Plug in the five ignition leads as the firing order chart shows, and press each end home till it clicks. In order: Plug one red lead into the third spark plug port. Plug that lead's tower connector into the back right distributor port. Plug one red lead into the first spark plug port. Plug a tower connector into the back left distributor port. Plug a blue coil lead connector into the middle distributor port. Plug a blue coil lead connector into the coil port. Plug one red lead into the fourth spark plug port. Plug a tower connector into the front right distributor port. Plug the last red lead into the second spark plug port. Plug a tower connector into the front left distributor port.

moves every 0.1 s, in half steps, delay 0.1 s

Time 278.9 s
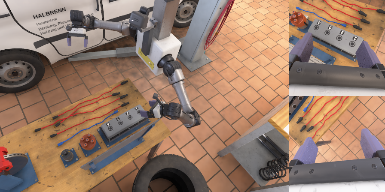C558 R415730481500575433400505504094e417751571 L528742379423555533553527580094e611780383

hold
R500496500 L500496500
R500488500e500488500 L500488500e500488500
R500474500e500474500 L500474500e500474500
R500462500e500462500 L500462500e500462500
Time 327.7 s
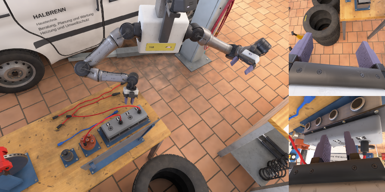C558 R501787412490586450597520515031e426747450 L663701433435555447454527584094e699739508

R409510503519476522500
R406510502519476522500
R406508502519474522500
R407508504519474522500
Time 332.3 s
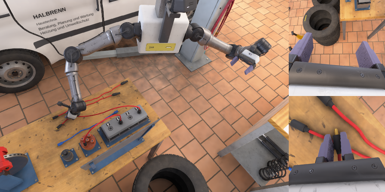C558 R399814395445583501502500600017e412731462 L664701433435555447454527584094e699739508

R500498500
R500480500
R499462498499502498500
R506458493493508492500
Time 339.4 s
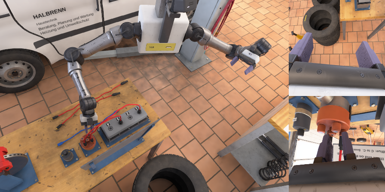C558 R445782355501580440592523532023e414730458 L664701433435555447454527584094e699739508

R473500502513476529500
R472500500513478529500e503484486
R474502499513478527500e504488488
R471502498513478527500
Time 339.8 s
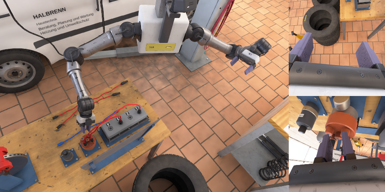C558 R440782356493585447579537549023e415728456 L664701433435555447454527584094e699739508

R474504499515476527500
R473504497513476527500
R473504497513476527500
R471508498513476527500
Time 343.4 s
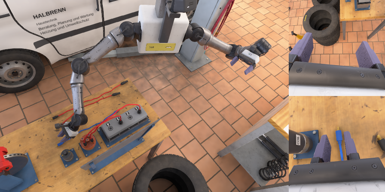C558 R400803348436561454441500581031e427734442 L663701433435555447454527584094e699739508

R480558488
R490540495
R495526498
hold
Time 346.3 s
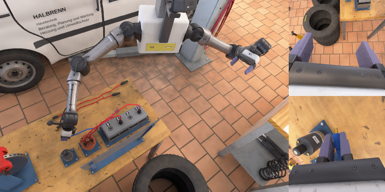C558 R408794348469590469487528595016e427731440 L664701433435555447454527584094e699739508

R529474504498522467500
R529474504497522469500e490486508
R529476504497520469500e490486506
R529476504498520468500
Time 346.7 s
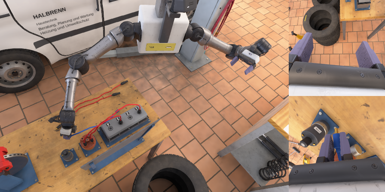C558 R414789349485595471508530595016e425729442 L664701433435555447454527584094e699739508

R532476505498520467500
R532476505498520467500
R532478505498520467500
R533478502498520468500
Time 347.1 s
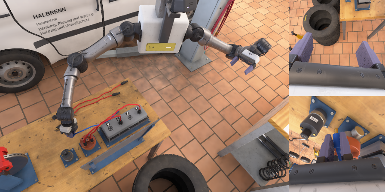C558 R421784350504595470529527592016e423727444 L664701433435555447454527584094e699739508

R533480502497520469500
R536482503496520467500
R536482503498522467500
R535482501498520468500
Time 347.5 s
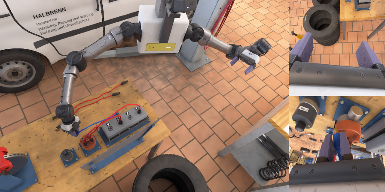C558 R428780350521592466548520585016e421728446 L664701433435555447454527584094e699739508

R536482499498520468500
R537484496496520467500
R536490494497520469500
R533494491497518471500
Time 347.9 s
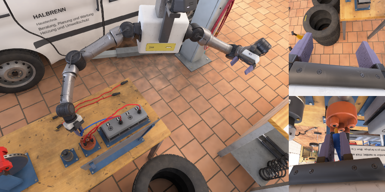C558 R435776350535585461564509577016e419728449 L664701433435555447454527584094e699739508

R529498487499516475500
R525504482
R522510481
R516506485499500498500
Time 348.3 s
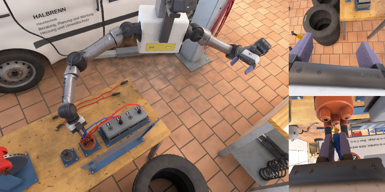C558 R441776347543579457571500571016e420731449 L663701433435555447454527584094e699739508

hold
R500500500
hold
hold
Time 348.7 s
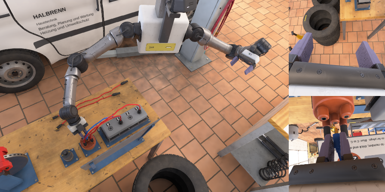C558 R443777346543579456571500571016e422732447 L663701433435555447454527584094e699739508

R500506500
R499512498497500499500
R501514497
R502512499
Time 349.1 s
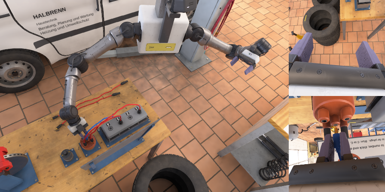C558 R443779345544578456571500571016e422733447 L663701433435555447454527584094e699739508

R502512499
R500514500
R500522500e503502497
R500530500
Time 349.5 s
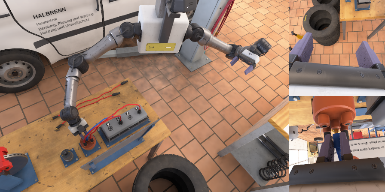C558 R443781345544578455571500571016e422734447 L663701433435555447454527584094e699739508

R500528500
R500526500
hold
hold
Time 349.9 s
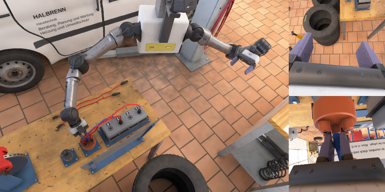C558 R443784345545577455571500571016e423734447 L663701433435555447454527584094e699740508

R500510500503502503500
R500506500
R500504500
hold
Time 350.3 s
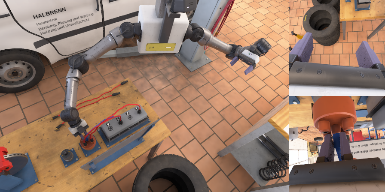C558 R443784345544578455571500570016e423734447 L663701433435555447454527584094e699740508

hold
R500504500501500502510
R500504500501500502507
hold
hold
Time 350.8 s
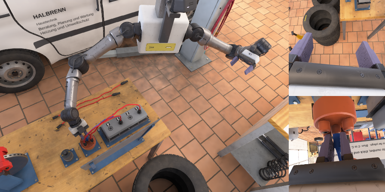C558 R443784345544578455571500570021e423734447 L663701433435555447454527584094e699739508

hold
R500500500
R492496507
R480490521
R474490544503502497500
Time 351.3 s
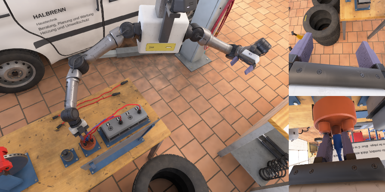C558 R442784346544578456571500570023e423734447 L664701433435555447454527584094e699739508

R484498569506502493500
R504510587510502487500
R527522597512502482500
R543528599514504480500
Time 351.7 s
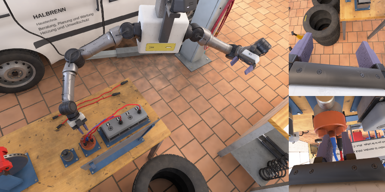C558 R439784358547578458572494569023e414731458 L663701433435555447454527584094e699739508

R553532597516504481500
R557536596516504481500
R558538595515504479500
R558538595515504479500
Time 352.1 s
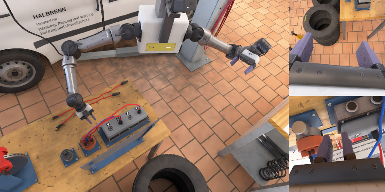C558 R449790379556575464572478565023e408727470 L664701433435555447454527584094e699739508

R560536593515504479500
R555534586516504481500
R549530576513504484500
R539524562510502487500
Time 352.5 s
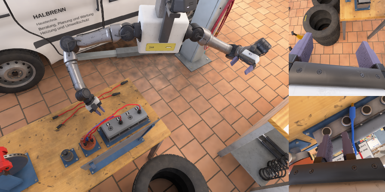C558 R461797398565570470570460559023e405724477 L664701433435555447454527584094e699739508

R529516547508502488500
R517510528
R507504512
hold
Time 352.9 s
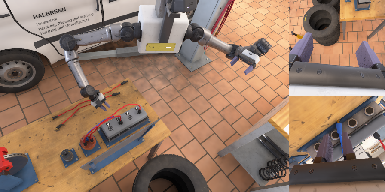C558 R467801408569567473568452555023e404723480 L664701433435555447454527584094e699739508

R500500500
hold
R507506495500500500508
R518514491e507514484
R530524484
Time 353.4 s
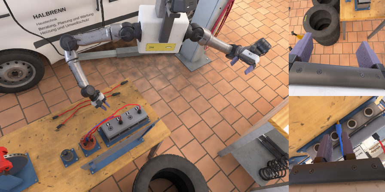C558 R468802408569567473568452556023e404723479 L663701433435555447454527584094e699739508

R541530478
R547536473
R552532469500498500500
R547528467
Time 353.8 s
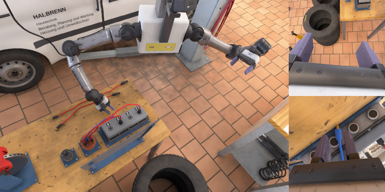C558 R476808404570567473568452556031e408731474 L663701433435555447454527584094e699739508

R538518470
R525512477
R516506485
R508504493
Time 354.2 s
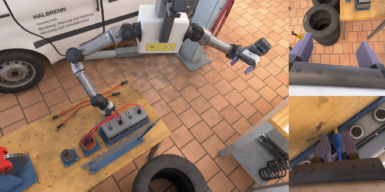C558 R484812398570567474567452556031e412739468 L664701433435555447454527584094e699739508

hold
hold
hold
R500500500500500500469
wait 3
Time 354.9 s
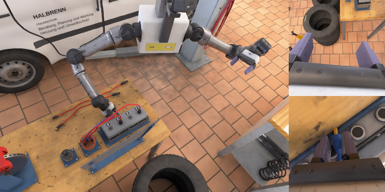C558 R485813397570567474567452556031e413739467 L664701433435555447454527584094e699739508

hold
hold
hold
hold
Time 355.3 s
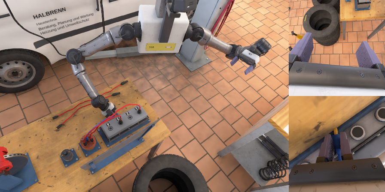C558 R485813397570567474567452556016e413739467 L664701433435555447454527584094e699739508

R497488503
R492470507
R473454502499504503500
R450446487494510507500
R429444472491516510500
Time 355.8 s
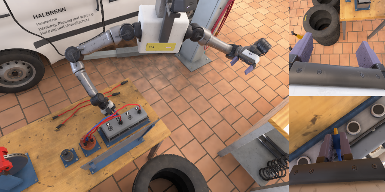C558 R483807398569567473568452555016e411735469 L664701433435555447454527584094e699739508

R415446458489520511500
R408450450490520513500
R404454445488520513500
R405456438488520513500
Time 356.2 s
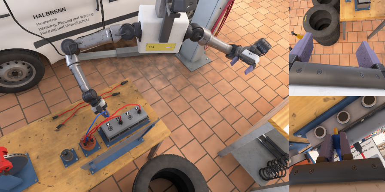C558 R466796390559570460578462549016e407725473 L664701433435555447454527584094e699739508

R407460433488522513500
R412462427488522513500
R415464424490522513500
R421466417491520514500e510502470
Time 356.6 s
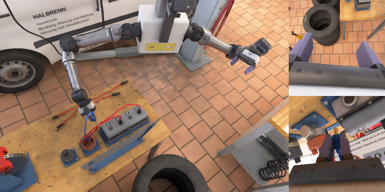C558 R447788376546571446588474540016e406722474 L664701433435555447454527584094e699739508

R425470411489520515500e515510462
R429470405488522513500
R433476404488522513500
R438478400488522513500
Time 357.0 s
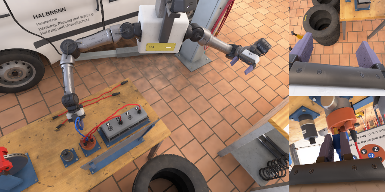C558 R431781358530570435595485528016e409724466 L663701433435555447454527584094e699739508

R441480397489522515500
R449484402491520514500
R460492413490518513500
R474500428493514509500
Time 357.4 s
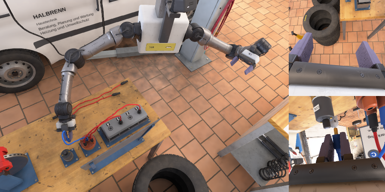C558 R419776338514566426599496515016e418730452 L663701433435555447454527584094e699739508

R487508445
R497510465
R502508482
hold
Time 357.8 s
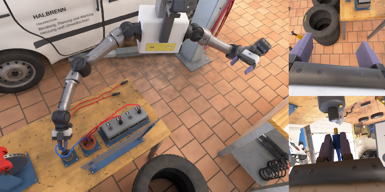C558 R415777326507564424600500509016e428733440 L664701433435555447454527584094e699739508

R501500502498500501500
hold
R500500500
hold
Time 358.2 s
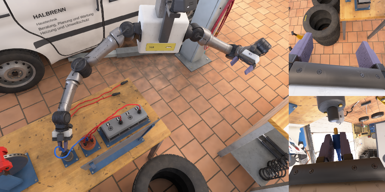C558 R415777325507564423600500509016e428733440 L664701433435555447454527584094e699739508

R499504498
R499508498500502500500
R499510496
R499510496
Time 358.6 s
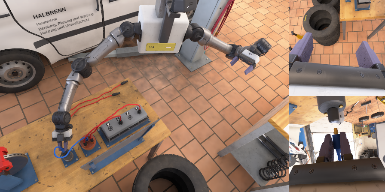C558 R415778325506564423600500508016e429734439 L664701433435555447454527584094e699739508

R499510498501500502500
R500512500
R500512500
R500514500
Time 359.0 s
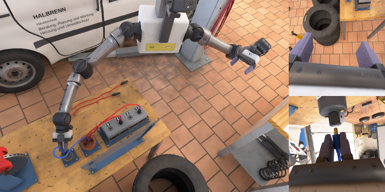C558 R415780325506564423600501508016e430735438 L664701433435555447454527584094e699739508

R499520498
R500532500
R500538500
R501532502
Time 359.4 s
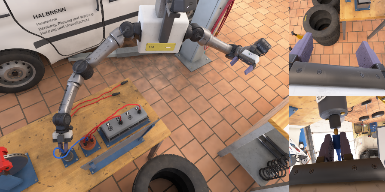C558 R415783324507563423600500509016e431736438 L663701433435555447454527584094e699740508

R499528503
hold
R499522503505502502500
R499516503
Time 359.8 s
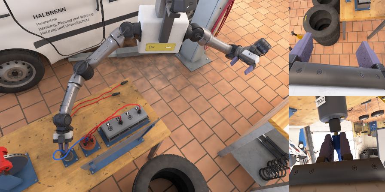C558 R415783324507562422600500509016e431737438 L663701433435555447454527584094e699740508

hold
hold
hold
hold
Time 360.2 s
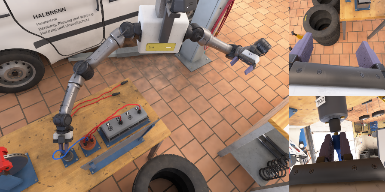C558 R415783324506562422600500508016e431737438 L663701433435555447454527584094e699740508

hold
hold
R501512502
R500510500
R502514499
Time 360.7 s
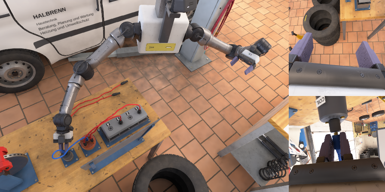C558 R415783324506562422600500508016e431737438 L663701433435555447454527584094e699739508

R502520499
R502524499
R501528497
hold
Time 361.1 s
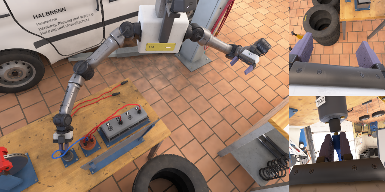C558 R415783324506562422600500508016e432737438 L663701433435555447454527584094e699739508

hold
R500522500
R501516502
hold
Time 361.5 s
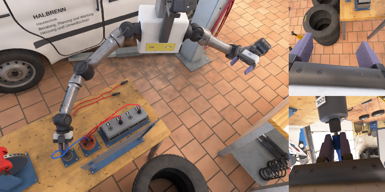C558 R415783324506562422600500508016e432737438 L663701433435555447454527584094e699740508

hold
R503510501498500501500e501498497
R503504501492500501500
R501502502487498501500
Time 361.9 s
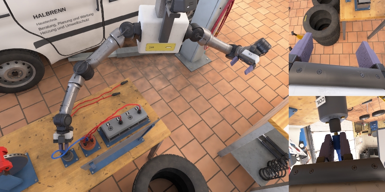C558 R415783324506561421600500508016e431737438 L663701433435555447454527584094e699739508

R501500502487498499500
R501500502491500499500
hold
hold
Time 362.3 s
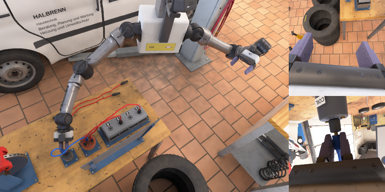C558 R415783324507554416600501508016e430739441 L664701433435555447454527584094e699739508

R500506500
R500512500
R501516502
R501520502
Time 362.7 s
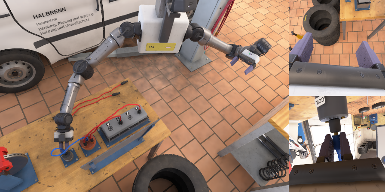C558 R415783325507553416600501508016e430739441 L663701433435555447454527584094e699739508

R501522502
R501526502
hold
hold
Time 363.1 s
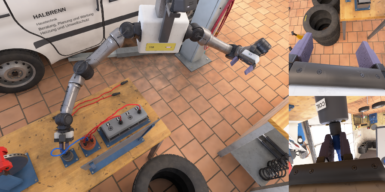C558 R415785325507553415600501509016e430740441 L663701433435555447454527584094e699739509

R500512500
R500506500
hold
hold
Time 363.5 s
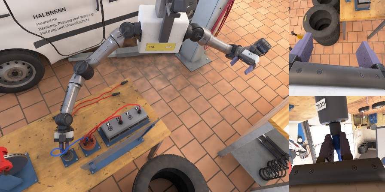C558 R415785324507553415600501509016e430740441 L663701433435555447454527584094e699740509

R500504500502500499512
hold
hold
hold
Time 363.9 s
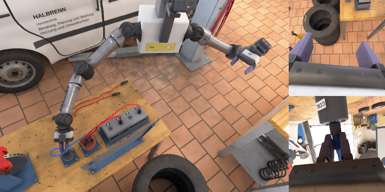C558 R415785324507553416600501509016e431740441 L663701433435555447454527584094e699739508

hold
hold
R499498503
R498494518
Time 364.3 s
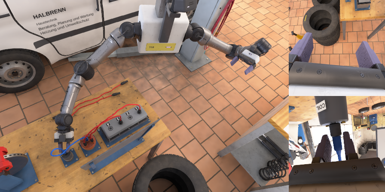C558 R415785324507554416600500509028e431740440 L664701433435555447454527584094e699739508

R497490537
R500490556507504497500
R508494564515508490500
R515498567522510485500
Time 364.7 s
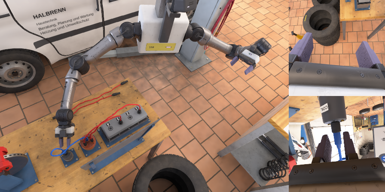C558 R415783333506556418600499506028e423737448 L663701433435555447454527584094e699739508

R520504569528512483500
R525506570531514481500
R527508569531516480500
R529510570531516480500
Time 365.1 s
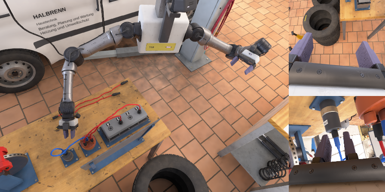C558 R419784347506571429599486495028e414729457 L664701433435555447454527584094e699739508

R531512569531514481500
R533512569531514481500
R532510567531514480500
R532510567531514480500
